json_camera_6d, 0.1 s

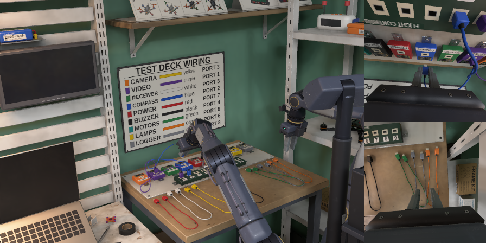R 451 109 1800, -7 88 47, 85 -20 49, 27. L 5 143 1916, -33 52 79, -85 21 -49, 15. Base. Camera 821, -5 -95 -32
{"right": {"position": [0.451, 0.109, 1.800], "rotation": [-0.529, -0.434, 0.729, 0.846, -0.203, 0.493], "gripper": 0.027}, "left": {"position": [0.005, 0.143, 1.916], "rotation": [0.419, 0.826, -0.378, -0.848, 0.206, -0.489], "gripper": 0.015}, "base": [0.000, 0.000, 0.000]}

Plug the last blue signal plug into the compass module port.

{"right": {"position": [0.451, 0.109, 1.800], "rotation": [-0.529, -0.433, 0.729, 0.846, -0.204, 0.493], "gripper": 0.027}, "left": {"position": [0.006, 0.142, 1.916], "rotation": [0.418, 0.825, -0.380, -0.848, 0.204, -0.489], "gripper": 0.000}, "base": [0.000, 0.000, 0.000]}
